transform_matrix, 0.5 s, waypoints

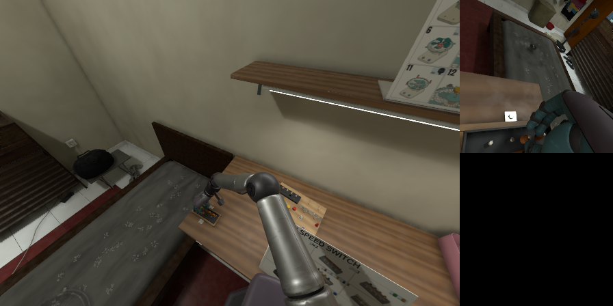R 283 548 50, 0 0 -100, -83 56 0, 13, tips 15 33 124, 24 60 126, 6 60 125, -10 42 62, -21 39 57. Base. Camera 13 201 895, 62 38 -69, 52 -85 0
matrix: -0.559 -0.829 0.002 0.283 -0.829 0.559 -0.002 0.548 0.001 -0.003 -1.000 0.050; gripper: 0.013; thumb: 0.015 0.033 0.124; index: 0.024 0.060 0.126; middle: 0.006 0.060 0.125; ring: -0.010 0.042 0.062; little: -0.021 0.039 0.057
base: 0.000 0.000 0.000

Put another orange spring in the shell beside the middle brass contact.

matrix: -0.557 -0.831 -0.001 0.350 -0.831 0.557 -0.011 0.473 0.010 -0.005 -1.000 0.084; gripper: 0.016; thumb: 0.015 0.031 0.124; index: 0.024 0.061 0.126; middle: 0.006 0.061 0.125; ring: -0.010 0.041 0.065; little: -0.021 0.039 0.059
